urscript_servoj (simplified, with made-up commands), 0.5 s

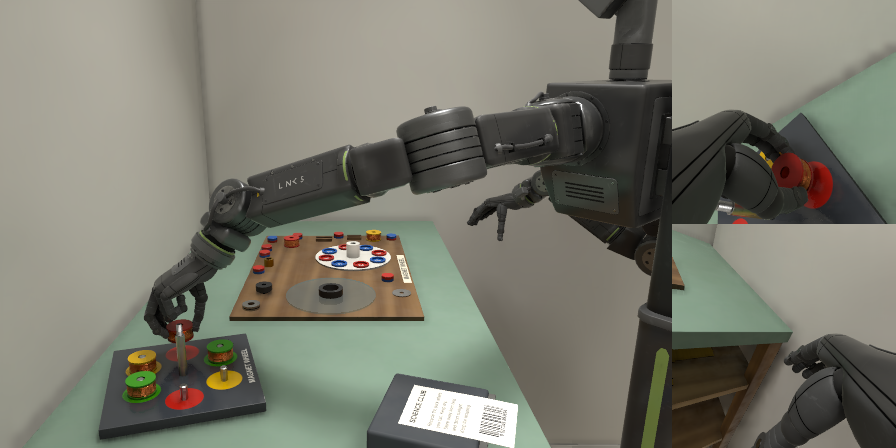R joints -10 12 -7 135 12 -71 23, 430 -146 13, 20 29 -93, 98 -5 20, 81, tips 13 -10 103, 18 89 104, 3 90 105, -11 90 102, -24 88 86. L joints 77 103 -97 79 63 -47 60, 320 746 60, 0 0 -100, -40 -92 0, 28, tips 13 -19 104, 20 -60 105, 5 -61 105, -9 -36 47, -19 -35 43. Torso joints 714. Base. Camera -411 1044 430, 75 -61 -27, -63 -77 -1
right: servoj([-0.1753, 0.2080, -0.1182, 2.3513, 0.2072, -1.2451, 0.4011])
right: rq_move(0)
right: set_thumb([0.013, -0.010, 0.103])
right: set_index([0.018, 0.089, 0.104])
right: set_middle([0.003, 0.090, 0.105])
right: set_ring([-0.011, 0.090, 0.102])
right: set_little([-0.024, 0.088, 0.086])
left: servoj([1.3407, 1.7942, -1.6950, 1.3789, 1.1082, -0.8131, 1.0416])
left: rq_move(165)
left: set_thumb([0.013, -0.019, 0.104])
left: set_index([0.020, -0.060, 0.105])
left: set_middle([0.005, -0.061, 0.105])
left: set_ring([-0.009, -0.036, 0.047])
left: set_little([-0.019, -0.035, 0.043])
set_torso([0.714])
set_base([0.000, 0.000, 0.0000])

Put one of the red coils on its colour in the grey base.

left: servoj([1.3289, 1.7839, -1.7226, 1.3779, 1.0896, -0.7735, 1.0858])
left: rq_move(212)
left: set_thumb([0.014, -0.041, 0.098])
left: set_index([0.019, -0.049, 0.103])
left: set_middle([0.005, -0.049, 0.101])
left: set_ring([-0.009, -0.037, 0.047])
left: set_little([-0.018, -0.035, 0.043])
set_base([0.000, 0.000, -0.0003])
